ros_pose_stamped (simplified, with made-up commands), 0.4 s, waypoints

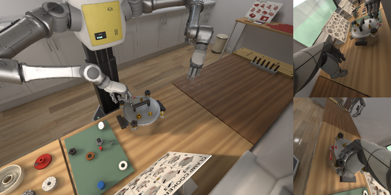R 470 -128 160, 0 0 -100, 49 87 0, 41, tips 14 22 134, 26 79 135, 7 79 135, -11 43 69. L 603 271 232, 0 0 -100, -57 82 0, 32, tips 15 -27 135, 26 -74 136, 7 -75 136, -11 -43 71. Base. Camera 957 -342 703, -55 44 -71, 61 79 2
right_pose: {position: {x: 0.4700, y: -0.1278, z: 0.1597}, orientation: {x: 0.252, y: 0.968, z: 0.000, w: 0.000}}
right_gripper: {position: 0.0410}
right_thumb: {thumb_x: 0.0139, thumb_y: 0.0219, thumb_z: 0.1340}
right_index: {index_x: 0.0263, index_y: 0.0793, index_z: 0.1354}
right_middle: {middle_x: 0.0067, middle_y: 0.0790, middle_z: 0.1353}
right_ring: {ring_x: -0.0106, ring_y: 0.0435, ring_z: 0.0687}
left_pose: {position: {x: 0.6025, y: 0.2706, z: 0.2318}, orientation: {x: 0.301, y: -0.954, z: 0.001, w: 0.001}}
left_gripper: {position: 0.0317}
left_thumb: {thumb_x: 0.0146, thumb_y: -0.0267, thumb_z: 0.1345}
left_index: {index_x: 0.0256, index_y: -0.0743, index_z: 0.1359}
left_middle: {middle_x: 0.0070, middle_y: -0.0748, middle_z: 0.1355}
left_ring: {ring_x: -0.0108, ring_y: -0.0434, ring_z: 0.0714}
base: {forward: 0.0000, left: 0.0000, turn_left: 0.000}

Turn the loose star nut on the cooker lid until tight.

right_pose: {position: {x: 0.4689, y: -0.1273, z: 0.1590}, orientation: {x: 0.039, y: 0.999, z: -0.001, w: 0.000}}
right_gripper: {position: 0.0403}
right_thumb: {thumb_x: 0.0137, thumb_y: 0.0219, thumb_z: 0.1336}
right_index: {index_x: 0.0261, index_y: 0.0789, index_z: 0.1350}
right_middle: {middle_x: 0.0066, middle_y: 0.0796, middle_z: 0.1354}
right_ring: {ring_x: -0.0106, ring_y: 0.0435, ring_z: 0.0712}
left_pose: {position: {x: 0.6027, y: 0.2706, z: 0.2318}, orientation: {x: 0.301, y: -0.954, z: 0.002, w: -0.001}}
left_gripper: {position: 0.0316}
left_thumb: {thumb_x: 0.0144, thumb_y: -0.0268, thumb_z: 0.1345}
left_middle: {middle_x: 0.0070, middle_y: -0.0747, middle_z: 0.1355}
left_ring: {ring_x: -0.0108, ring_y: -0.0434, ring_z: 0.0715}
base: {forward: 0.0000, left: -0.0001, turn_left: 0.000}
